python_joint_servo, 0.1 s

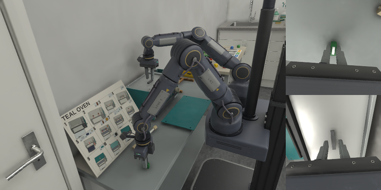R joints -16 56 33 53 -43 91 -46, 557 24 191, 1 0 -100, 100 0 1, 26. L joints 31 25 -20 105 -9 37 -31, 322 502 -7, 0 0 -100, 19 -98 0, 14. Torso joints 443. Base. Camera -62 1040 667, 50 -74 -45, -85 -52 -9
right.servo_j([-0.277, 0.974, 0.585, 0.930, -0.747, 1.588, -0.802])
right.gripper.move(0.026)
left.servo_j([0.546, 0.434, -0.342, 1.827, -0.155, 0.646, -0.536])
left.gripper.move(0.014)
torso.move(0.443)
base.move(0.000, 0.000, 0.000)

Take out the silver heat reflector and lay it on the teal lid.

right.servo_j([-0.264, 0.983, 0.578, 0.962, -0.750, 1.550, -0.792])
left.servo_j([0.546, 0.435, -0.342, 1.827, -0.155, 0.644, -0.536])
left.gripper.move(0.000)
